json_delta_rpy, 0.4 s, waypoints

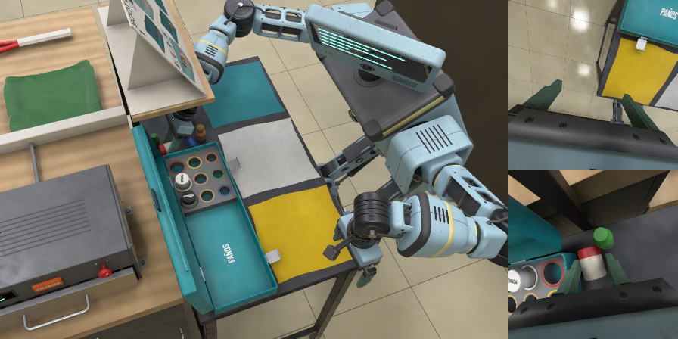R 690 -151 29, 46 15 -87, 2 -99 -16, 46. L 406 439 229, 0 0 -100, 0 -100 0, 110. Base. Camera 819 783 1278, -23 -51 -83, -94 35 5

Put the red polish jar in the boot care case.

{"right": {"position": {"x": 0.8, "y": 0.1, "z": -5.6}, "rotation": {"roll": -0.1, "pitch": 0.0, "yaw": 0.0}, "grip": 0.41}, "left": {"position": {"x": 0.1, "y": 0.0, "z": -0.2}}, "base": {"forward": 0.0, "left": -0.1, "turn_left": 0.0}}
